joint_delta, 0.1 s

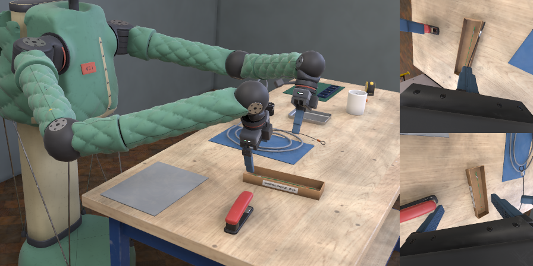R joints 76 38 -59 75 -85 95 -148, 943 -250 147, -2 43 -90, -5 90 43, 110. L joints 82 15 -65 63 -90 86 -131, 991 -58 163, 2 -44 -90, -5 90 -44, 0. Torso joints 589. Camera 1391 -1455 720, -43 82 -38, 88 48 4

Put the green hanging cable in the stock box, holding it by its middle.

R503531509519514517496500 L485470487483484472504501
